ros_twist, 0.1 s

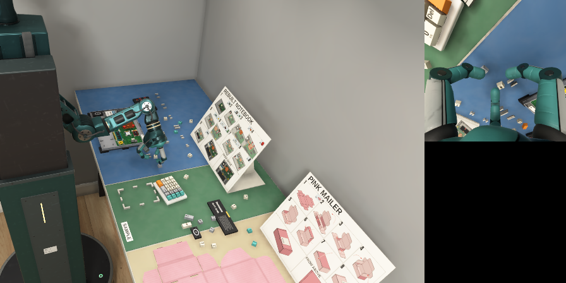R 16 -468 42, 1 0 -100, 95 30 1, 41, tips 0 -28 136, 25 14 137, -25 14 137. Base. Camera -1168 -24 1139, 68 -41 -61, -42 -90 14

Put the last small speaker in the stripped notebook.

twist: {linear: {x: -0.219, y: -0.070, z: 0.001}, angular: {x: 0.00, y: 0.01, z: -0.62}}
gripper: {position: 0.040}
thumb: {thumb_x: 0.000, thumb_y: 0.000, thumb_z: 0.000}
index: {index_x: 0.000, index_y: 0.000, index_z: 0.000}
middle: {middle_x: 0.000, middle_y: 0.000, middle_z: 0.000}
cmd_vel: {linear: {x: 0.000, y: 0.000}, angular: {z: 0.00}}
